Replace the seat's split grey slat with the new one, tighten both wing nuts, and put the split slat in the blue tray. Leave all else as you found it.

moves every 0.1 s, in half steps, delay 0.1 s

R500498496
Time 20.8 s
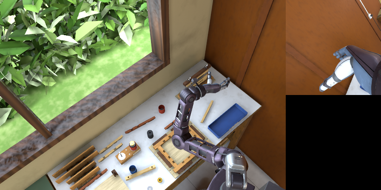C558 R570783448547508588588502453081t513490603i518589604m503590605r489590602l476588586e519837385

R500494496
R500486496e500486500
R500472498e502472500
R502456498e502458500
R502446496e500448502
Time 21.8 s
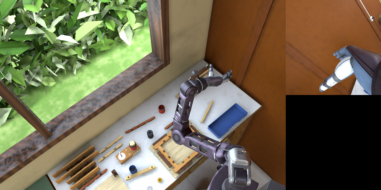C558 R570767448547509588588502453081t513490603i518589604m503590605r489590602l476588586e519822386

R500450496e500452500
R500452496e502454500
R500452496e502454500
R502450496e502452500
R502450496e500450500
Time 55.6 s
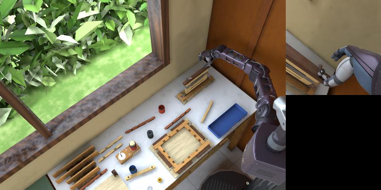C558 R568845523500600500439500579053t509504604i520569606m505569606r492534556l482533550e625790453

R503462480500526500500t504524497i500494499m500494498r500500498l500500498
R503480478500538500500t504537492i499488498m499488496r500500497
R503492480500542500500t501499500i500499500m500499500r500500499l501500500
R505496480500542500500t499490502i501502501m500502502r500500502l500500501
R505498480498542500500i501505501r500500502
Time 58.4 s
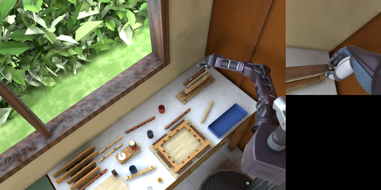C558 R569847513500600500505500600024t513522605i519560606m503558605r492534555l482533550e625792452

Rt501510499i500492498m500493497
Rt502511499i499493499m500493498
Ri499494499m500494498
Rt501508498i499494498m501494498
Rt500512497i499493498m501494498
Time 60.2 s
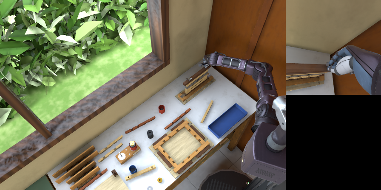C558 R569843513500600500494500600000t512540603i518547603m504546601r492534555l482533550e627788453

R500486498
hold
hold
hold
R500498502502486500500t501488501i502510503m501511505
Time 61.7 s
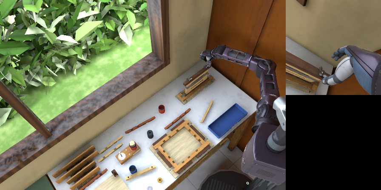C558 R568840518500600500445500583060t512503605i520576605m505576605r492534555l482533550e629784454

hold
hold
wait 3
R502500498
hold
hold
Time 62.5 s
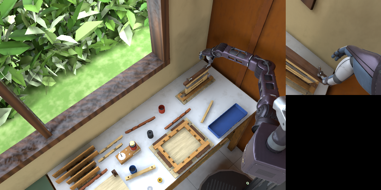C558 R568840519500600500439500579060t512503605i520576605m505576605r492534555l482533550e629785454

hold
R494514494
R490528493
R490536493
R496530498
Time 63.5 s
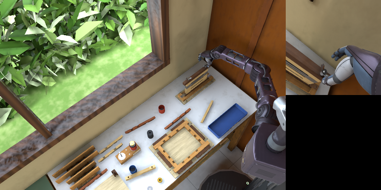C558 R567847522500600499439500579062t514501604i520576605m505576605r492534555l482533550e623791453

R495500516
R497500510
hold
hold
hold
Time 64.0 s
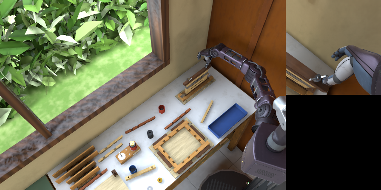C558 R566847525500600500439500579060t512503605i520576605m505576605r492534555l482533550e619793453

hold
R503476492t500506500i500494500m500494500
R507458488500498500500t500512500i500488500m500488500
R511452481500488500500t500503500i500499500m500498500
R509466477500476500500t501509500i499496500m500496500r500500499l501500499
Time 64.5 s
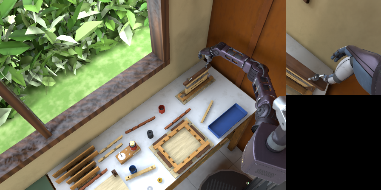C558 R567842524500600500438500578045t512510605i520568605m505568605r492534555l482533550e622791453

R508480475500466500500t500503500i500496500m500496500r500501500l501500501
R506490474500462500500i500495500m500495500r500500501
R508494473500462502500t500502500i500499500m500499500r500500501l500500501
R508496473500462502500t501511498i500496499m500496499r500500499l500500499
R508496475500462500500t500504500i500497500m500498500r500500499l500500499
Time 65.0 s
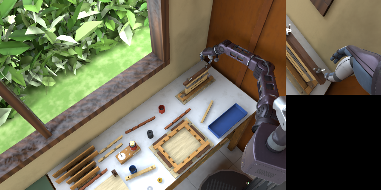C558 R569839518500600500417500556035t513517604i520564605m505564605r492534556l482533550e629786453

R506496476500464500500t500498500i500499500m500499500l500499500
R505496484500476500500l500500501
R503498490
hold
hold
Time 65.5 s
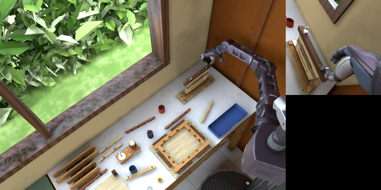C558 R570838515500600500409500541036t513515604i520563605m505563605r492534555l482533550e630786453

hold
R495518490500496500500
R493536484500490500500
R493548486
R496542492
R498526496
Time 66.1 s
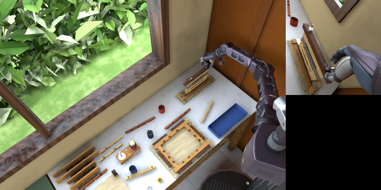C558 R569846514500600500407500537036t513515604i520563605m505563605r492534555l482533550e628791452

R500510496
hold
hold
hold
Rt501511501i498496501m498495502
Rt500511501i499491499m498492498
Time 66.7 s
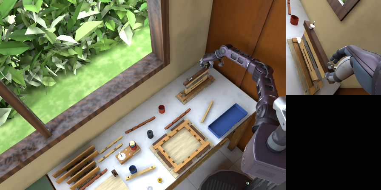C558 R569847514500600500407500537035t513515604i520563605m505563605r492534555l482533550e627791452

Rt500512500i499491498m498491497
Rt501514498i500490497m500491496
Ri500492498m500493498
Ri500493499m500493499
Rt501510498i499494499m500494499
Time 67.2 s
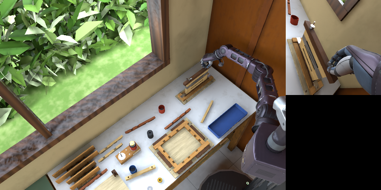C558 R569847514500600500407500537007t514531605i519551603m503551602r492534555l482533550e627791452

Rt501515495i499493498m501493498
Rt501518494m501493497
Rt500518493i499493498
Rt500519493
Rt499520492
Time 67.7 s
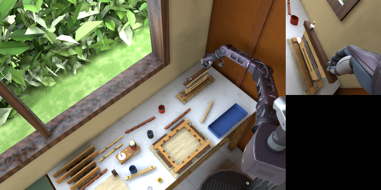C558 R569847514500600500407500537005t514532605i518550604m503550603r492534555l482533550e627791452

hold
R500498496500494500500
R500496496500486500500
R498492496500482500500
R498490498500486500500
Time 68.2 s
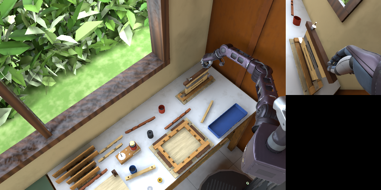C558 R570847514500600500405500532005t514533605i518550604m503551603r492534555l482533550e627792452

R498486498500492500500
R500484496
R500476496
R500472496
R500472496
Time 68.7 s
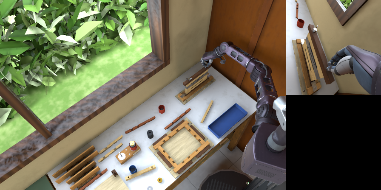C558 R569842514500600500404500527005t513533605i518551604m503551603r492534555l482533550e626790453

hold
hold
hold
R502500498500514498500e512486499
R502498496500530498500
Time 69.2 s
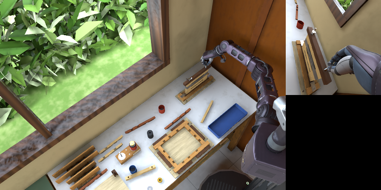C558 R569841514500600500404500529005t513533605i518551604m503551603r492534555l482533550e627789453

R504498494500540500500
R503498492500542502500
R502498494500542500500
R500498494500542500500
R500498494500542500500
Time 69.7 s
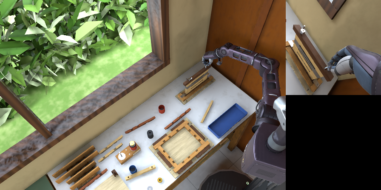C558 R570841513500600500417501556005t513533605i518551604m503551603r492534555l482533550e633781453

R502498494500542500500
R503498492500540500500
R503498492500542500500
R505500490500542500500
R509500485500542502500
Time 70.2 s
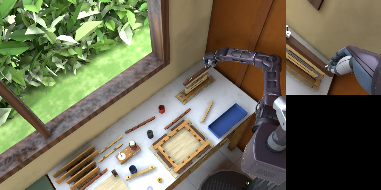C558 R571841512501600500443501582005t513533605i518551604m503551603r492534555l482533550e634775454

R530500464502530502500
R550506439502518500500
R563532424500504500500
R561560424496496500500
R554586436496490500500
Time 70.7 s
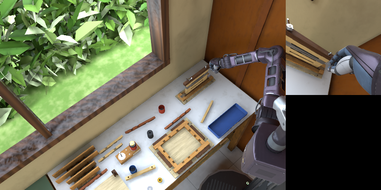C558 R582846499500600501454499589005t513533605i518551604m503551603r492534555l482533550e636758453

R545598447498488500500
R541604451500488500500
R539604453500488500500
R535604456500488500500
R530604462500490500500
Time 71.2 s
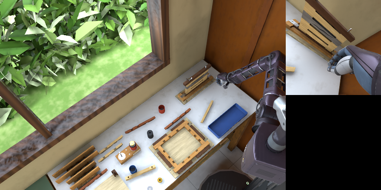C558 R592870488500600500446500584005t513533605i518551604m503551603r492534555l482533550e638770453

R518602475
R509594487500496500500
R502574496
R500548498
R498522498
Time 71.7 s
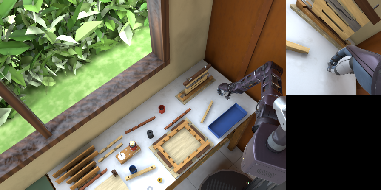C558 R595890485500600499443501582005t513533605i518551604m503551603r492534555l482533550e636786451

hold
hold
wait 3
R498498500
hold
R498498500
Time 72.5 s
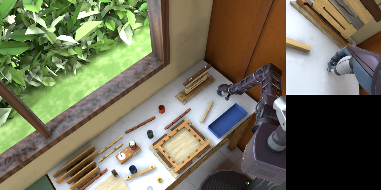C558 R594891485500600499443500582005t513533605i518551604m503551603r492534555l482533550e636789451

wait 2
R498500498t499502499i500496499m500496498
Rt500499500i500499500m500499500
Rt500498500i500502500m500502500
Rt500498499i500505500m500505500
Rt500487499i500512500m500512501
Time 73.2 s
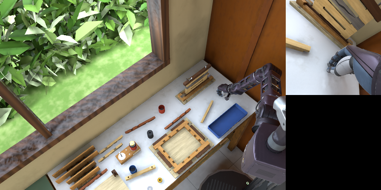C558 R594891485500600500443500582009t513530605i518552605m503552603r492534555l482533550e636789450

Rt500485499i501513500m501514501
Rt499489500i501507501m502508502
R500498498i501501501m502501501
R498470500t500487500i501510500m501510500
R496434500t500486500i500512500m500511500
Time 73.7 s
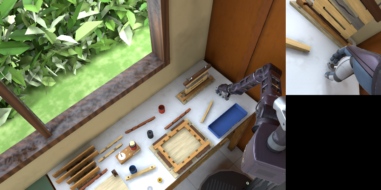C558 R594891485500600499443500582035t513516605i520563606m505564605r492534555l482533550e636788451

R484406503m500510500
R468398502
R448396507500498500500
R438400510
R433402512500498500500
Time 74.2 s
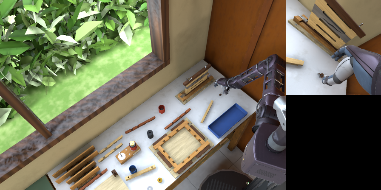C558 R589872486500600500443500582060t513503605i520575605m505575605r492534555l482533550e638773453

R431400512500498500500
R429400510500496500500
R429404510
R419418513
R407436516500498500500
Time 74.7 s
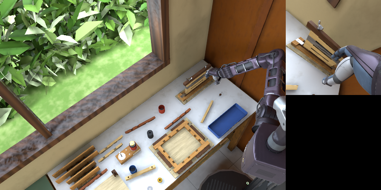C558 R571846490500600500441500581060t513503604i520575605m505575605r492534555l482533550e637765453

R395460519500496500500
R389482521
R385496521e412618502
R385500519500498500500
R415498511
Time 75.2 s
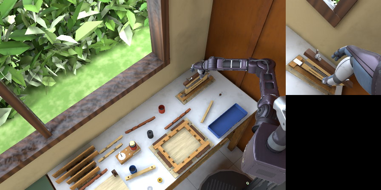C558 R549840495500600499440501580060t513503604i520575605m505575605r492534555l482533550e627785454

R456500503502498500500
hold
hold
hold
hold
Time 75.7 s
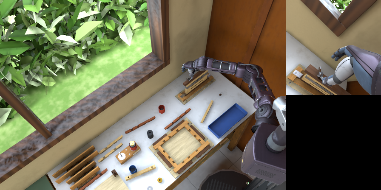C558 R538840496500600499439500579060t513503604i520575605m505575605r492534555l482533550e616792453

hold
hold
R502500496
hold
hold
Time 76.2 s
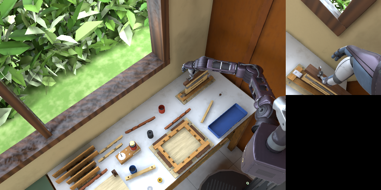C558 R538840496500600500439500579060t513503604i520575605m505575605r492534555l482533550e616792453

R500498498
hold
R498504496
R492516493
R487530491
R490534493
R496530498
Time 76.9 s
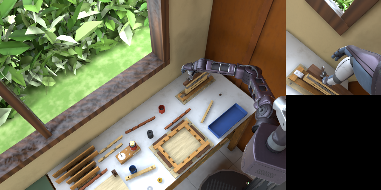C558 R537844495500600500439500579060t513503604i520575605m505575605r492534555l482533550e615794453

R505516510
R507506518
R505498520
R501498520
R497498518
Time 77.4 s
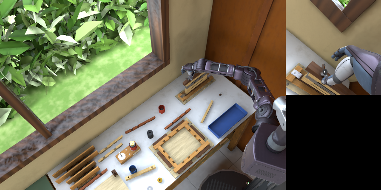C558 R537847499500600500439500579062t515501604i520575605m505575605r492534555l482533550e613796452

R497498516t498503500
Rt497504500
Rt497505500
Rt497506500
Rt497506500
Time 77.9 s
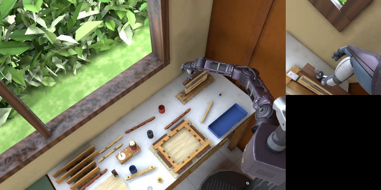C558 R537847501500600500439500579062t514500604i520575605m505575605r492534555l482533550e611796452

Rt498504500
Rt500499500
Rt501498500
Rt501504500i500497500m500496500
R504480494t501509500i500489500m500488500
R507460490t501503500i500499500m500499500
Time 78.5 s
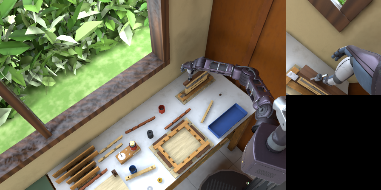C558 R537847501500600500439500579057t512505604i520575605m505575605r492534555l482533550e611796452

R509452485500488500500t501510500i500496500m500496500r500500499l500500499
R509464479500474500500t500504500i500495500m500495500r500500501
R509480477500464500500t500504500i500496500m500495500r500500501
R507490478500462500500t500499500m500499500
R507496478500460500500t500510499i500496499m500496499r500500499
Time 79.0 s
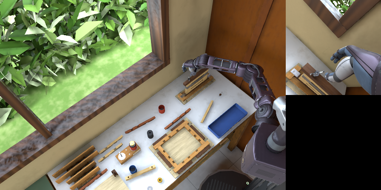C558 R539839498500600500426500568038t513515604i520566606m505565606r492534556l482533550e618791454

R507496478500460500500t500501500i500498500m500498500r499500500l500500501
R508496475500458500500t500505499i500496499m500496499r500500499l501500500
R507496478500460500500t500496500i501500500m500501500r500500501
R505496484500472502500i500501500
Rt500496501
